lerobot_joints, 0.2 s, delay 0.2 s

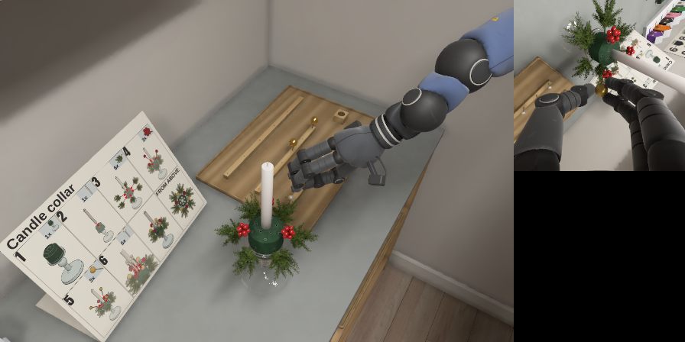R joints 86 78 -117 131 -17 -27 66, 644 -306 254, 60 38 -71, 38 65 66, 14, tips 0 -18 177, 15 19 178, -15 17 178. Torso joints 919. Base. Camera 400 226 898, 38 -57 -73, -83 -56 0
{"j1.pos": 85.9, "j2.pos": 77.8, "j3.pos": -117.2, "j4.pos": 131.2, "j5.pos": -17.0, "j6.pos": -26.6, "j7.pos": 65.8, "grip.pos": 9, "thumb_x.pos": 0.0, "thumb_y.pos": -18.4, "thumb_z.pos": 176.5, "index_x.pos": 15.2, "index_y.pos": 18.7, "index_z.pos": 178.0, "middle_x.pos": -15.2, "middle_y.pos": 16.8, "middle_z.pos": 178.0, "t1.pos": 919.0, "forward.pos": 0.0, "left.pos": 0.0, "turn_left.pos": 0.0}

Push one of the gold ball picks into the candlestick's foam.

{"j1.pos": 82.2, "j2.pos": 76.1, "j3.pos": -117.8, "j4.pos": 132.1, "j5.pos": -11.2, "j6.pos": -29.4, "j7.pos": 63.2, "grip.pos": 0, "thumb_x.pos": 0.0, "thumb_y.pos": -14.6, "thumb_z.pos": 175.3, "index_x.pos": 15.2, "index_y.pos": 15.0, "index_z.pos": 176.9, "middle_x.pos": -15.2, "middle_y.pos": 13.9, "middle_z.pos": 177.0, "t1.pos": 919.0, "forward.pos": -0.1, "left.pos": -0.1, "turn_left.pos": -0.1}
